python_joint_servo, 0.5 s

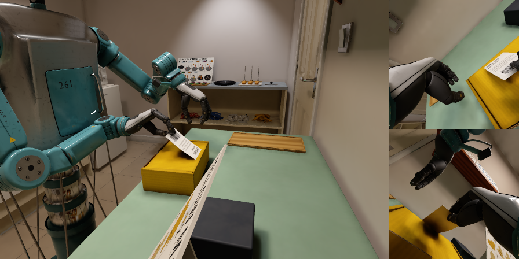R joints 23 7 -79 102 -79 -85 80, 427 19 929, 86 -10 -50, 50 -2 87, 0, tips 15 42 124, 21 53 125, 4 53 125. L joints 42 29 -43 122 19 -98 48, 484 140 936, 3 0 -100, -100 5 -3, 30, tips 15 -24 124, 21 -69 125, 4 -69 125. Torso joints 313. Base. Camera 639 -614 1162, -20 93 -32, 98 20 -3
right.servo_j([0.405, 0.122, -1.378, 1.786, -1.383, -1.492, 1.403])
right.gripper.move(0.000)
right.move_thumb(0.015, 0.042, 0.124)
right.move_index(0.021, 0.053, 0.125)
right.move_middle(0.004, 0.053, 0.125)
left.servo_j([0.739, 0.502, -0.751, 2.129, 0.337, -1.702, 0.844])
left.gripper.move(0.030)
left.move_thumb(0.015, -0.024, 0.124)
left.move_index(0.021, -0.069, 0.125)
left.move_middle(0.004, -0.069, 0.125)
torso.move(0.313)
base.move(0.000, 0.000, 0.000)

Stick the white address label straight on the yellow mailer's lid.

right.servo_j([0.366, 0.121, -1.433, 1.649, -1.438, -1.521, 1.553])
right.move_thumb(0.017, 0.056, 0.119)
right.move_index(0.020, 0.043, 0.122)
right.move_middle(0.004, 0.049, 0.123)
left.servo_j([0.761, 0.466, -0.814, 2.062, 0.419, -1.551, 0.674])
left.move_middle(0.004, -0.070, 0.125)
